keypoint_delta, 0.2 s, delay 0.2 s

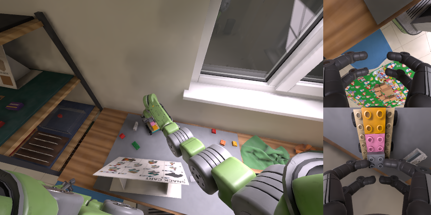R -91 784 508, -11 98 17, -87 -1 -49, 25, tips 18 -22 131, 18 19 131, -18 11 128, -18 -11 129. L -462 772 19, 0 100 0, 69 0 -72, 34, tips 19 25 131, 18 -25 131, -18 -24 130, -18 24 130. Base. Camera 882, 0 79 61, 100 0 0

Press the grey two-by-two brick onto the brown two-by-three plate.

R503514494484499499510499513t500506498i500490496m500496498r500503498 L500500500503500497497500503t500500500i500500500m500500499r500500499 B500500500
